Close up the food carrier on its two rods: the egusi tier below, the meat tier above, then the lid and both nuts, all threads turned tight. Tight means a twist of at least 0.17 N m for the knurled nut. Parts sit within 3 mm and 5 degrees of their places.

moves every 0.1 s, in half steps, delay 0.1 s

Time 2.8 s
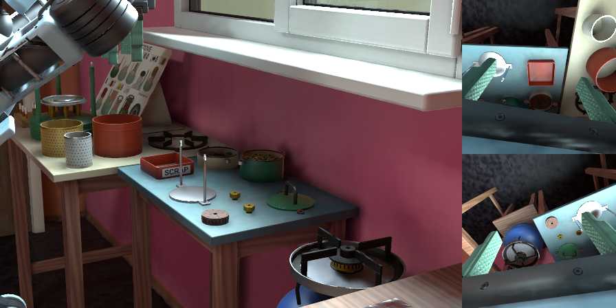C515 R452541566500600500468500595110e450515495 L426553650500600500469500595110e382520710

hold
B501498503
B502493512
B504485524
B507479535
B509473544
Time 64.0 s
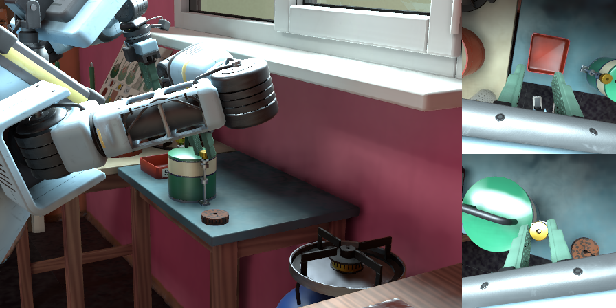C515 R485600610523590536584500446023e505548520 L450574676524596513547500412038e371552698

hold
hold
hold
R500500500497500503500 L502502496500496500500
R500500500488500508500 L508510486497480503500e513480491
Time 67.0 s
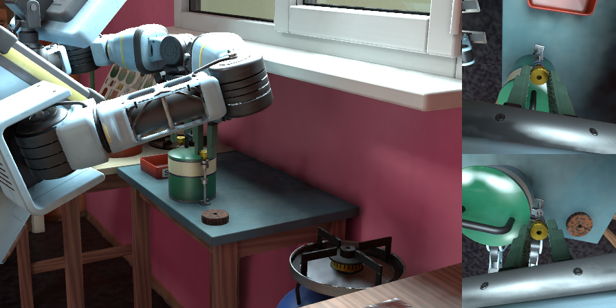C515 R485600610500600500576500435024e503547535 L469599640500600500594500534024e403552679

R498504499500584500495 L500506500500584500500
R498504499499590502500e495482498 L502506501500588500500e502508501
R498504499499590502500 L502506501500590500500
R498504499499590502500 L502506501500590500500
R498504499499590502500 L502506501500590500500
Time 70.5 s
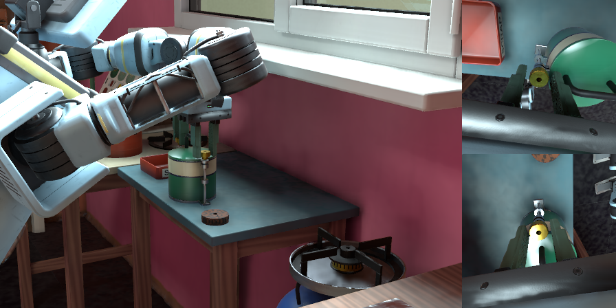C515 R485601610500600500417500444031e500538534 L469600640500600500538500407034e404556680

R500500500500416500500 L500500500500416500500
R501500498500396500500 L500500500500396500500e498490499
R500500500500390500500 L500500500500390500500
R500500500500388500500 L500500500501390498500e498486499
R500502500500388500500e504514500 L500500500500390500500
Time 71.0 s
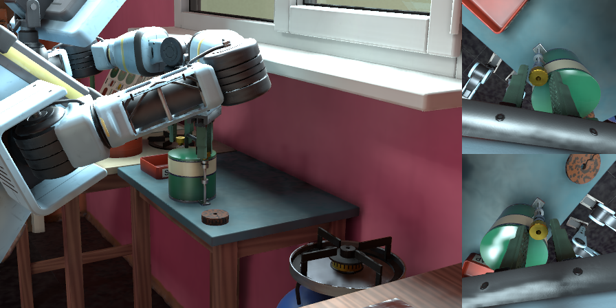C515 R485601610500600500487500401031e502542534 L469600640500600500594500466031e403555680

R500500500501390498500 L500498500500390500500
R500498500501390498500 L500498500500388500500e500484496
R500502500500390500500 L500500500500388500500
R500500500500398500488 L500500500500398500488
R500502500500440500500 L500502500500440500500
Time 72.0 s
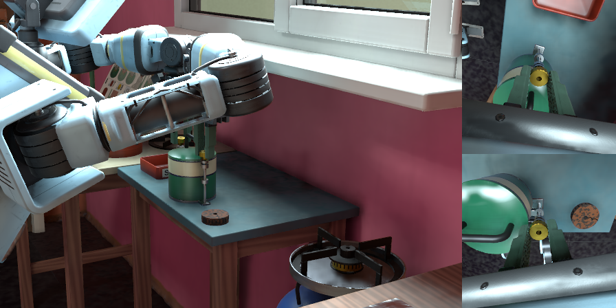C515 R485601610500600500561500420024e503547535 L469600640500600500590500543024e403552679

R500500500500612500500 L500500500500612500500
R500500500500610500500 L500500500500610500500
R500500500500610500500e492478499 L502500501500610500500e501510498
R500500500502610501500 L502500501500612500500
R500500500502610501500 L502500501500612500500
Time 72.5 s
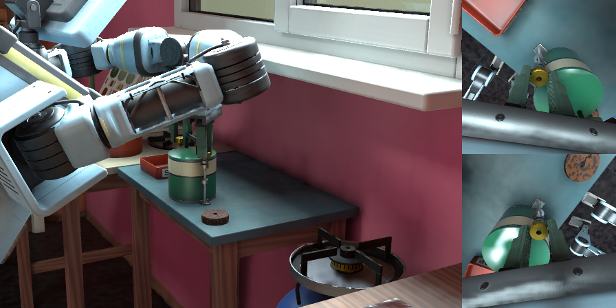C515 R485601610500600500452500412024e501540534 L469600640500600500575500434024e403555680

R500500500499602502510 L502500501500600500510e505508498
R500500500499562502507 L502500501500560500507
R500500500500512500500 L502500501500512500500
R501500498501456498500 L501500498500458500500
R500500500501414498500e505512498 L501500498500416500500e498490499
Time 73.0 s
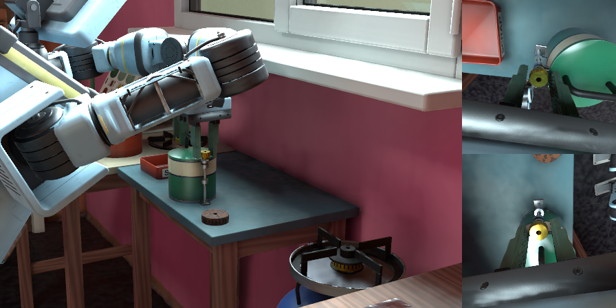C515 R485601610500600500426500433031e501539534 L469600640500600500550500413031e404557680

R500500500500396500500 L500500500500396500500
R500500500500392500500 L500500500500390500500
R500500500500390500500e507518499 L499500502500388500500e497488501
R500500500500388500500 L500500500500388500500
R500500500500388500500 L500500500500388500500e498486499
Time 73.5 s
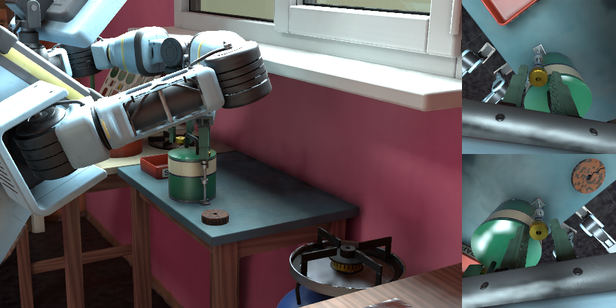C515 R485601610500600500518500402031e503544534 L469600640500600500600500497031e403554680

R500502500500390500500 L500502500500390500500
R500500500501390498500e504512502 L500500500500392500500e497484497
R500500500501396498500 L500498500500396500500
R500500500500436500500 L498498499500436500500
L500500500500478500500
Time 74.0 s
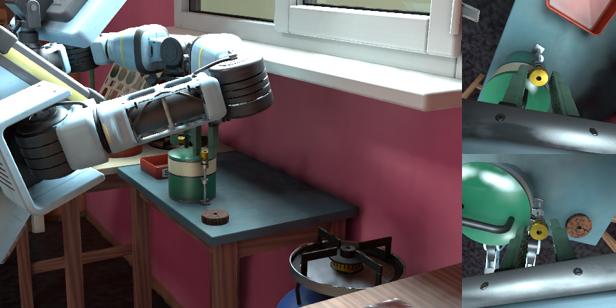C515 R485601610500600500587500451031e504547535 L469600640500600500566500575031e402551679

hold
hold
R500500500500502500488 L500500500500504500488
R500500500500512500500 L500500500500514500500
R500500500500548500500 L500500500500548500500
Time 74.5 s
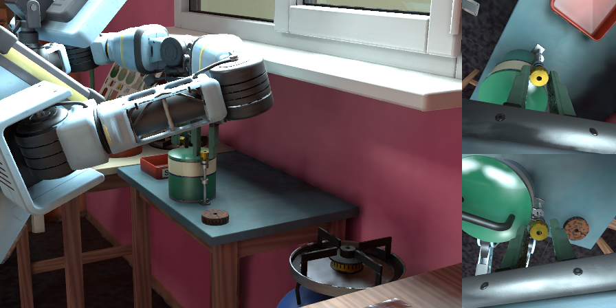C515 R485601610500600500588500453024e504548535 L469600640500600500565500576024e402551679

R500500500500584500500 L500502500500584500500e502508501
R500500500500604500500e493478501 L500502500500604500500
R500500500500610500500 L500502500500610500500
R500500500500610500500 L500502500500608500500
R500500500500610500500 L500502500500610500500e502508501
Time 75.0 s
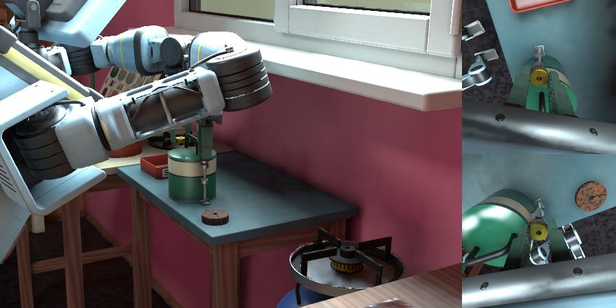C515 R485601610500600500512500401023e502544534 L469600640500600500600500492024e403554680

R500500500500610500500 L500502500500610500500
R500500500501610503500e492478499 L500502500500612500500
R500500500501610503500 L502502501500612500500
R500500500500602500510 L502502501500602500510
R500500500500562500507 L502502501500562500507
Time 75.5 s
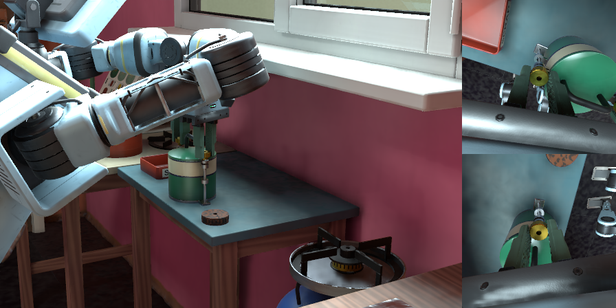C515 R485601610500600500422500437026e500539534 L469600640500600500545500410032e404557680

R500500500500510500500 L500500500500510500500e501492498
R501498498500456500500 L501498498500456500500
R500498500500416500500 L500498500500414500500
R500500500500398500500e506516501 L500500500500396500500e498490499
R500502500500392500500 L500500500500392500500
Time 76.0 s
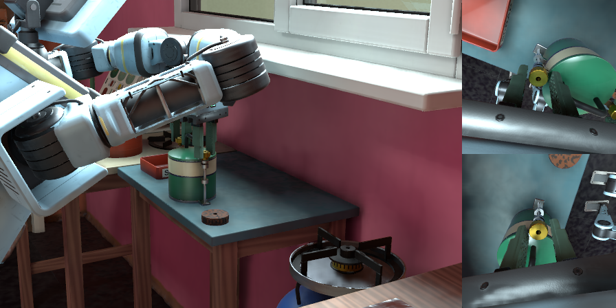C515 R485601610500600500456500410030e502541534 L469600640500600500579500439031e403555680

R500500500501388498500 L500500500500390500500
R500502500501388498500e506518501 L500500500500390500500e499486502
R500500500500390500500 L500500500500390500500
R500500500498392499500 L500500500500390500500e497484497
R500500500501390498500 L500500500500390500500
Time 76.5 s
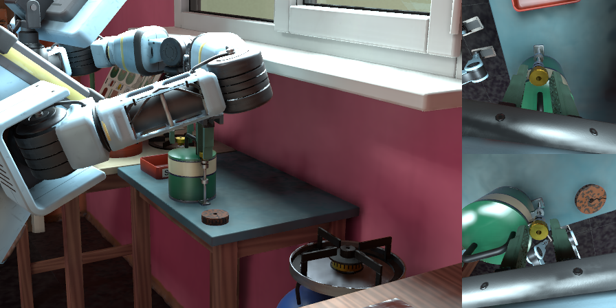C515 R485601610500600500547500412030e503545534 L469600640500600500596500528031e403553680

R500500500500398500489 L500498500500398500488
R501500498500438500500e501506503 L498500499500438500500
R500500500500490500500 L500500500500488500500
R500500500500544500500 L500500500500544500500e500500500
R500500500500584500495 L500500500500586500500
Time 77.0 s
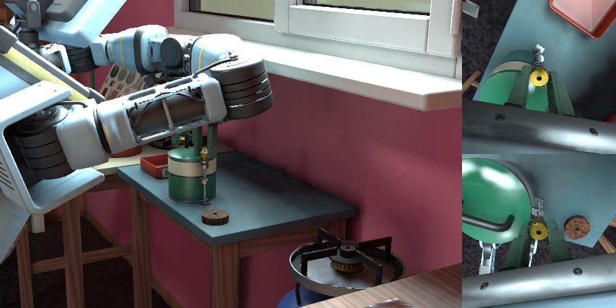C515 R485601609500600500580500440024e504547535 L469600640500600500575500566024e402551679

R500500500500602500500 L500502500500602500500
R500500500500610500500e494482499 L500502500502608501500e503510499
R500500500500610500500 L500502500502610501500
R500500500500610500500 L500502500500612500500
R500500500502610501500e493480497 L500502500499612502500e501510498
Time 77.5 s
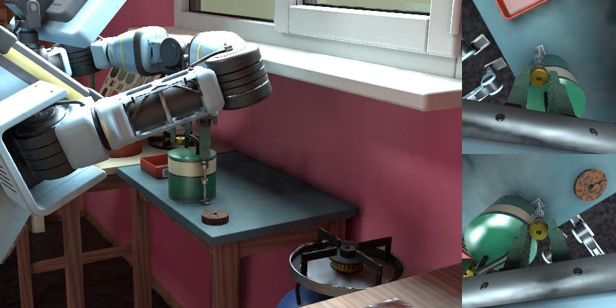C515 R485601610500600500492500400024e502543535 L469600640500600500596500471024e403555680

R500500500502610501500 L500502500500610500500
R500500500499610502500 L502502501500610500500
R500500500499604502510e492480499 L502502501500602500510e503508499
R501500498500562500507 L502502501500562500507
R501500498500510500500 L503500499500510500500
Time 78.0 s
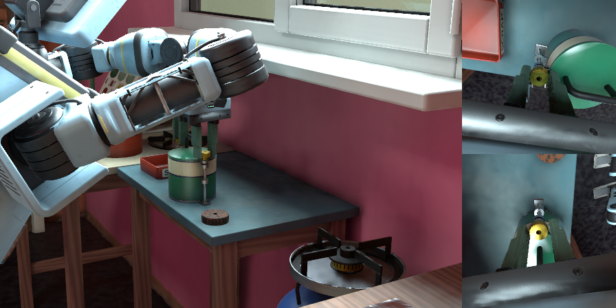C515 R485601610500600500418500442032e500539534 L469600640500600500540500408032e404557680

R500500500500456500500 L501500498500456500500
R500500500500416500500 L500500500500416500500
R500500500500396500500 L500500500500396500500e496486500
R500500500500390500500 L500498500501390498500
R500500500500390500500e504512500 L500498500501390498500
